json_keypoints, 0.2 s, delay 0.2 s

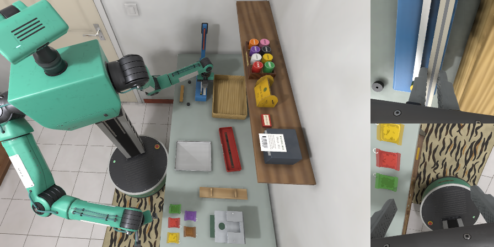R 570 74 195, 0 0 -100, 0 -100 0, 110. L -138 696 104, 1 0 -100, 42 91 1, 15. Base. Camera 678 285 1229, -45 13 -88, 35 94 -4
{"right": {"points": [569.6, 74.6, 315.4, 570.0, 139.3, 195.2, 570.1, 9.3, 195.6]}, "left": {"points": [-138.9, 695.3, 224.2, -130.8, 711.7, 104.3, -145.5, 679.7, 104.1]}, "base": [0.0, 0.0, 0.000]}

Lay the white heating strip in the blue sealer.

{"right": {"points": [569.7, 74.5, 315.3, 570.1, 139.2, 195.2, 570.2, 9.2, 195.5]}, "left": {"points": [-151.7, 690.1, 223.8, -144.4, 704.6, 103.9, -157.4, 676.3, 103.7]}}
